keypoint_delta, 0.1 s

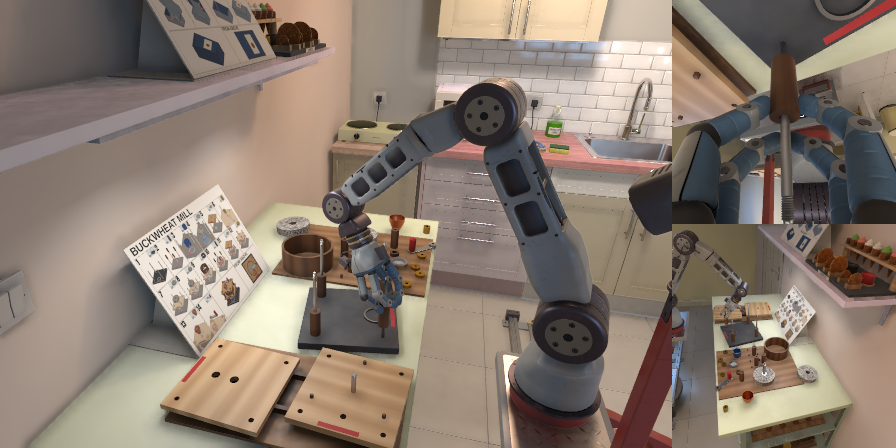R 130 619 883, 43 84 -33, 62 -1 78, 19, tips 19 -17 147, 18 18 147, -18 7 143, -18 -7 143. Base. Camera 746, 1 43 90, 100 -1 0

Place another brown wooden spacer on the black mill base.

R499529501511498509493498487t500508497i500486495m500498499r500502499 B500500500
